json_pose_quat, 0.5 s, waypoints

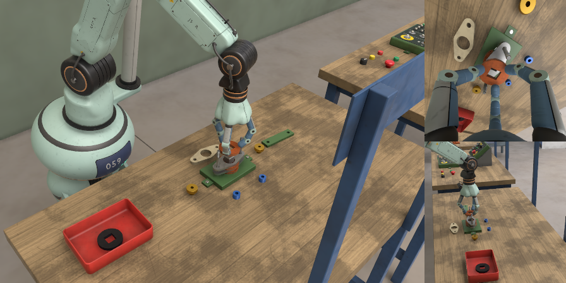R 423 89 98, 0 0 -100, 99 -15 0, 42, tips 0 -30 145, 25 13 145, -25 14 145. Base. Camera 911 -649 791, -47 63 -61, 78 62 5
{"arm": {"position": [0.423, 0.089, 0.098], "rotation": [0.000, -0.758, -0.652, -0.003], "gripper": 0.042, "thumb": [0.000, -0.030, 0.145], "index": [0.025, 0.013, 0.145], "middle": [-0.025, 0.014, 0.145]}, "base": [0.000, 0.000, 0.000]}

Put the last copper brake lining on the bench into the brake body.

{"arm": {"position": [0.423, 0.088, 0.085], "rotation": [0.000, -0.758, -0.652, -0.004], "gripper": 0.027, "thumb": [0.000, -0.014, 0.139], "index": [0.002, 0.001, 0.133], "middle": [-0.002, 0.001, 0.133]}}
